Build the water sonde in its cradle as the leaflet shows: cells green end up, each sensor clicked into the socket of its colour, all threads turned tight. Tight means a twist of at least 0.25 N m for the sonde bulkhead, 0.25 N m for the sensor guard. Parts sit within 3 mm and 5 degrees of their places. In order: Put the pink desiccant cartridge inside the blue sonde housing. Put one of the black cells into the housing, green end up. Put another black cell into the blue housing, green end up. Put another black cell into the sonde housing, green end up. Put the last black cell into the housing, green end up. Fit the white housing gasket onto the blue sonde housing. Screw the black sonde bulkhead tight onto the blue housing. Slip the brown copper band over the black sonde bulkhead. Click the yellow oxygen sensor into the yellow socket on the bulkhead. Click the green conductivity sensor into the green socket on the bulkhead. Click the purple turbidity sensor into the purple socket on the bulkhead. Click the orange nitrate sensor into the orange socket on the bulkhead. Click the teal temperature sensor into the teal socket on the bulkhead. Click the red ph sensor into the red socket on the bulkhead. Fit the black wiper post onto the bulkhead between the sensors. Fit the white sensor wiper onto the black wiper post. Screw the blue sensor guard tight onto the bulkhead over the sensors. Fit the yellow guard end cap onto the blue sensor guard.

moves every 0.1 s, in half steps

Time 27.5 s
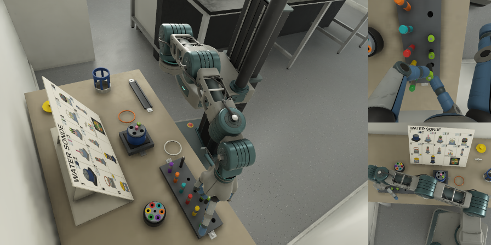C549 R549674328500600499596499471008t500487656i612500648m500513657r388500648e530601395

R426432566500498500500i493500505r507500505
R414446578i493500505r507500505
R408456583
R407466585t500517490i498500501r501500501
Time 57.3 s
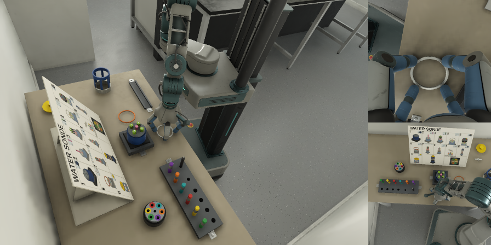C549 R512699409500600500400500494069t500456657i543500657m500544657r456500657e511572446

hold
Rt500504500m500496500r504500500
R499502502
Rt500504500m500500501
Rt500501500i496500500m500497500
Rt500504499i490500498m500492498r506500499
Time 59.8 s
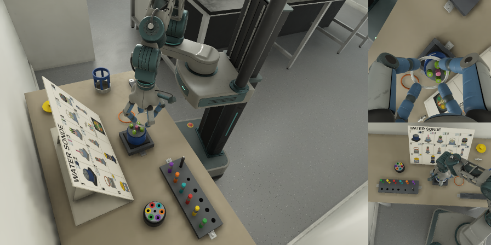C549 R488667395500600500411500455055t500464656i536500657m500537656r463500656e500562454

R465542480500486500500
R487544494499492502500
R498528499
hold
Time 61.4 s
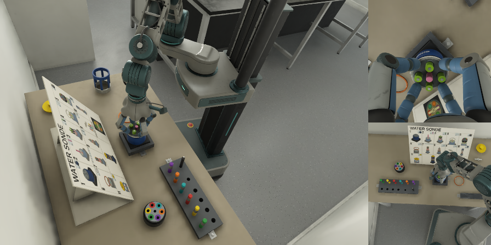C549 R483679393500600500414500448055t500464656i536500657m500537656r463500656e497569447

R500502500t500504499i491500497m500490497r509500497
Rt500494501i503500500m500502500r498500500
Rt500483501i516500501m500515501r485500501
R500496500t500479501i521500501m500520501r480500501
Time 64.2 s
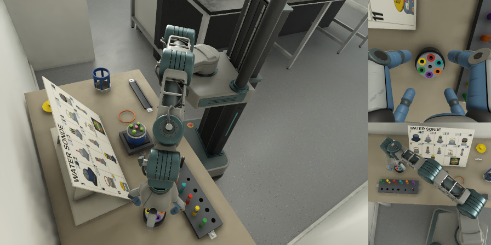C549 R507681317500600500599500487095t500443657i557500657m500557657r443500657e511600388

R502518501500442500500
R499524502500448500500
R497540501500468500500
R500554500
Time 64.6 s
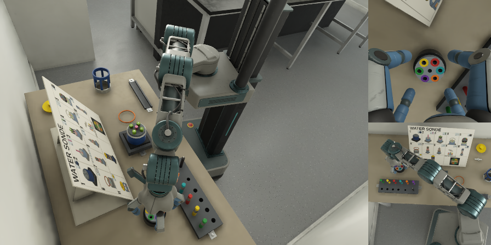C549 R508687318500600500597499523095t500443657i557500657m500557657r443500657e511604387

R500552500
R500542500
R500524500
hold
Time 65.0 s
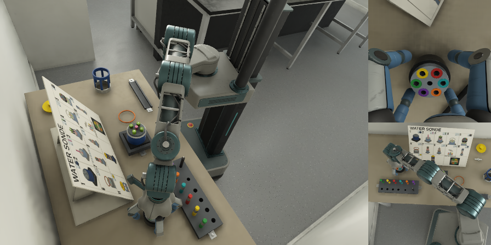C549 R508696318500600500597499523095t500443657i557500657m500557657r443500657e511609386

hold
hold
Rt500505500i495500500m500495500r505500500
R501500503
Rt500505500i495500500m500495500r505500500
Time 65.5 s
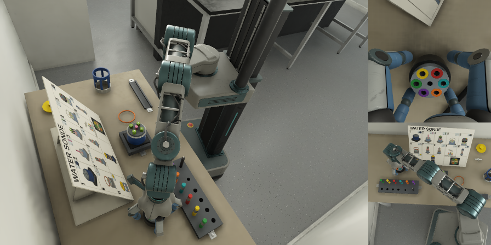C549 R508696318500600500597500523089t500447657i554500657m500554657r446500657e511608386

Rt500505500i495500500m500495500r505500500
Rt500505500i495500500m500495500r505500500
Rt500505500i495500500m500495500r505500500
Rt500505500i495500500m500495500r505500500
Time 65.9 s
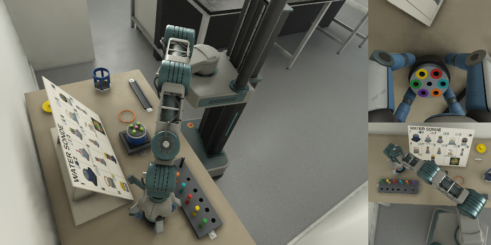C549 R508696318500600500597500523079t500452657i550500658m500550657r451500657e511608386

Rt500505500i495500500m500495500r505500500
Rt500505500i495500500m500495500r505500500
Rt500499500i495500500m500500499r499500500
Rt500505498i492500498m500492498r508500498
Rt500515495i477500493m500476493r523500493
Rt500525492i465500486m500463487r537500486
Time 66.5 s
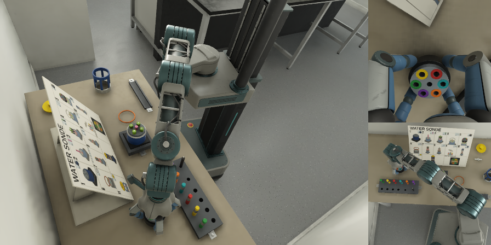C549 R508696318500600500597500523071t500456657i544500657m500545657r454500657e511608386

Rt500526491i462500484m500461484r540500484
R500486500
R499462502
R493442522500496500500
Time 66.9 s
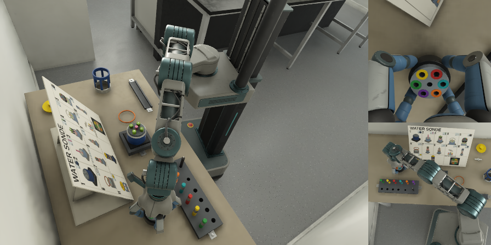C549 R508691318500600500597500524069t500457656i543500657m500545657r455500657e511606387

R484432554500492500500e478446560
R473430582500490500500e471432581
R465436601500486500500e470424595
R463444612500484500500e471428600
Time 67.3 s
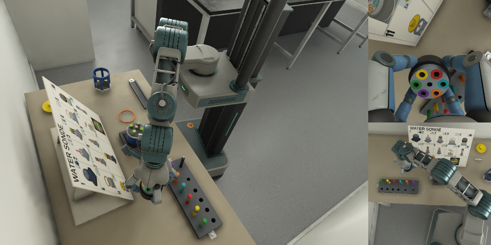C549 R501677336500600499595501532069t500457656i543500657m500545657r455500657e506592403

R463450616501484498500e472436609
R463454619503482499500e480438608
R463458619503482499500
R462464621503482499500
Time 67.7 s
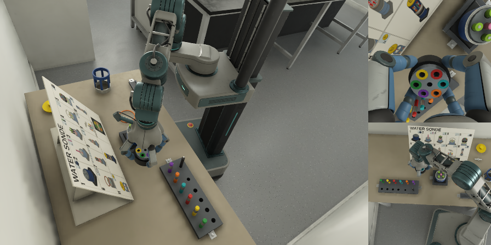C549 R493668362500600499590500544069t500457656i543500657m500545657r455500657e501578426

R461470623503482499500
R460478620503484499500
R463488612501488498500
R471502593501490498500
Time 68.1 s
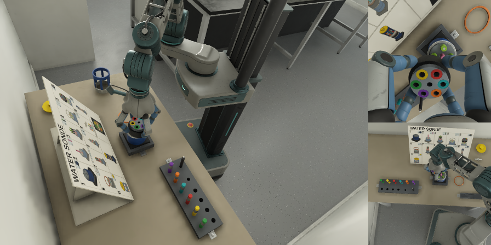C549 R485664386500600499585500553069t500457656i543500657m500545657r455500657e499568448

R480520563502492501500
R490536534502496501500
R494546513e498522496
R498538503e498520492
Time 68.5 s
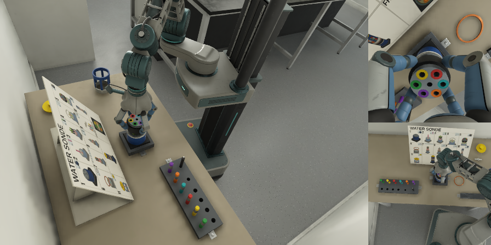C549 R483672393500600500583500556069t500457656i543500657m500545657r455500657e499568453

Re499508494
R501502498
Rt500524492m499461484
Rm499461484
R500502500m499462484
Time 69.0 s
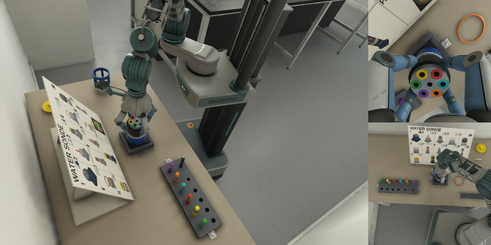C549 R483673393500600500583500556069t500457656i543500657m500545657r455500657e499569452

R500506500m499462484
R500510500m499462484
R500510500m498462484
R502510501m498462484
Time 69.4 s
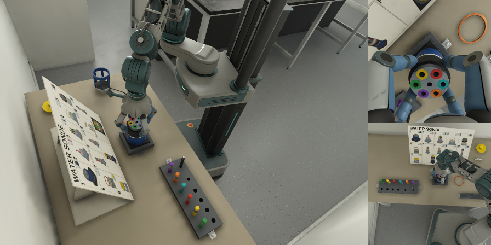C549 R483675393500600500583500556069t500457656i543500657m500545657r455500657e498570451

R500498500m498462484
Rm498462484
R500500500m498462484
Rm498462484
Rm498462484
Rm498462484
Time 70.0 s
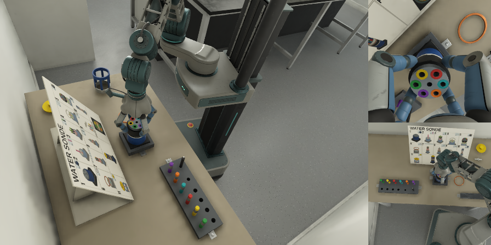C549 R483675393500600500583500556069t500457656i543500657m500545657r455500657e498570451

R500500500500502500500m498462484
R500500500500536500500m498462484
R502500501499580502500m498462484
R500502500499604502500m498462484
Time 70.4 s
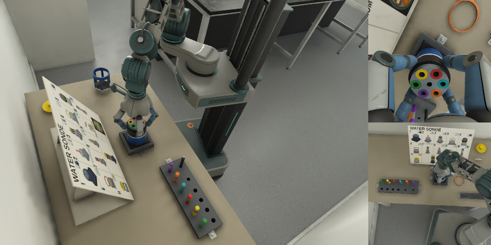C549 R483675393500600500598500520069t500457656i543500657m500545657r455500657e498570451

R500502500500608500500m498462484
R500502500500608500500m498462484
R500502500500610500500m498462484
R500502500500610500500m498462484
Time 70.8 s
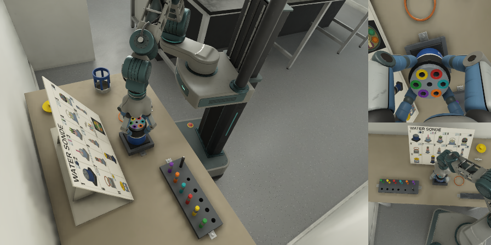C549 R483675393500600499582499442069t500457656i543500657m500545657r455500657e498570451

R498502499500608500500m498462484
R498502499502608501500m498462484
R498502499502610501500m498462484
R497502501500610500500m498462484
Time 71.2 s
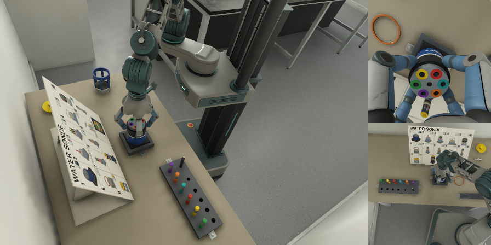C549 R483675393500600500514500401069t500456656i543500657m500545657r455500657e498569450

R497502501500608500500m497462484
R497502501501608498500m497462484
R497502501501610498500m497462484
R497502501500610500500m497462484
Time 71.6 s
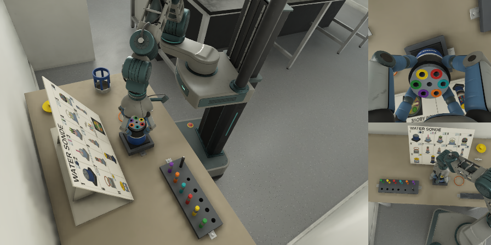C549 R483676393500600500446500416069t500456656i543500657m500545657r455500657e498569450

R497502501500610500500m497462484
R499502502501610498500m497462484
R499502502501608498500m497462484
R498502503500608500500m497462484
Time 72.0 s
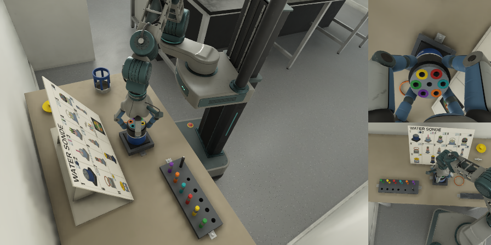C549 R483676392500600500400500491069t500457656i543500657m500545657r455500657e498569450

R498502503500610500500m497462484
R498502503501610498500m497462484
R498502503499608497500m497462484
R498504503500608500500m497462484
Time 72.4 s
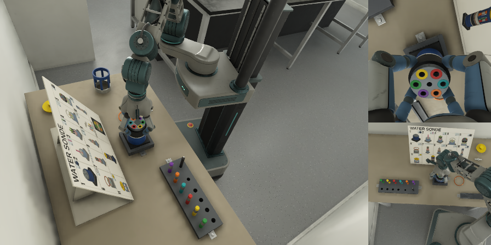C549 R483676392500600500426500567069t500456656i543500657m500544657r455500657e498569450

R501502503500610500500m497462484
R501502503500610500500m497462484
R501502503498606499500m497462484
R501502503498572499500m497462485
